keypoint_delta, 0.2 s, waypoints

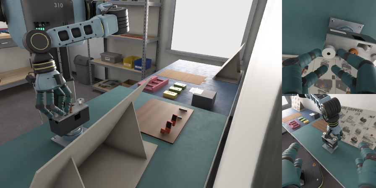R -512 108 508, 85 48 21, 21 6 -98, 112, tips 19 -66 131, 19 66 131, -19 66 131, -19 -66 131. L -254 318 527, 18 98 -9, 35 2 94, 30, tips 19 23 131, 19 -23 131, -19 -10 127, -19 12 128. Base. Camera 460, 2 42 91, 100 -4 0

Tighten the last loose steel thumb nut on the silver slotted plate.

R500500500500500500500500500 L498500496479499525531499529t500500500i500501500m500490503r500508503 B500500500
